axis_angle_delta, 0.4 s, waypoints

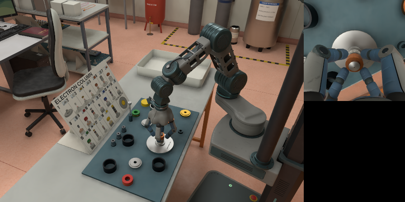R 364 259 83, 0 0 -100, -91 -41 0, 43, tips 0 -31 157, 31 0 157, 0 31 158, -31 0 158. Camera -106 949 890, 48 -64 -59, -80 -60 0

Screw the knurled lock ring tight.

position: 0.0 0.0 0.0; rotation: 0.00 0.00 1.00 1.0; gripper: 3.2; thumb: 0.0 0.5 0.0; index: -0.5 0.0 0.0; middle: 0.0 -0.6 0.0; ring: 0.6 0.0 0.0
